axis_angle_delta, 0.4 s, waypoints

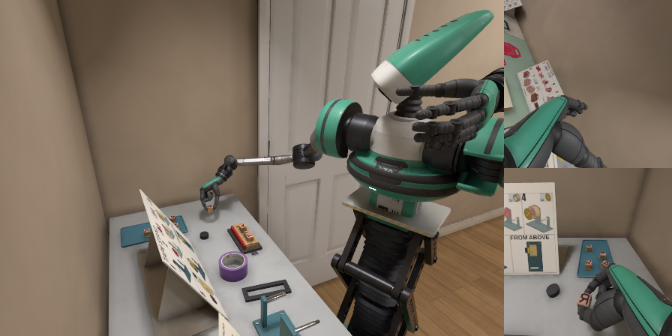R 243 -654 78, 37 47 -80, 79 -61 1, 9, tips 15 29 124, 15 62 125, 7 44 69, -10 40 61, -21 40 55. L 426 130 635, 54 -84 -9, -82 -55 18, 96, tips 15 12 123, 21 -106 124, 4 -106 125, -13 -107 122, -28 -104 102. Base. Camera 929 277 718, -66 -65 -38, -70 72 -1

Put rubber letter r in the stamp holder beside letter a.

right position: -0.7 10.9 1.8; rotation: 0.05 0.01 1.00 8.9; gripper: 0.0; thumb: 0.1 1.7 -0.5; index: 0.3 -1.5 -0.5; middle: 0.0 0.0 -0.4; ring: 0.0 0.0 -0.3; little: 0.0 0.0 -0.3
left position: 0.0 0.0 0.0
base: 0.0 0.0 0.0
